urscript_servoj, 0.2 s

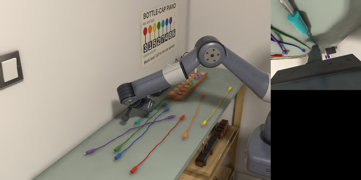R joints -28 63 50 -43 94 -55, 599 115 843, 1 -77 -64, 100 1 0, 0. Torso joints 398. Base. Camera 30 1211 1467, 46 -80 -40, -87 -49 -2
servoj([-0.4891, 1.0957, 0.8798, -0.7550, 1.6445, -0.9568])
rq_move(255)
set_torso([0.398])
set_base([0.000, 0.000, 0.0000])

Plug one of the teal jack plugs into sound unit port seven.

servoj([-0.5210, 1.1296, 0.8132, -0.7425, 1.6893, -0.9584])
rq_move(206)
set_base([0.000, 0.000, 0.0004])
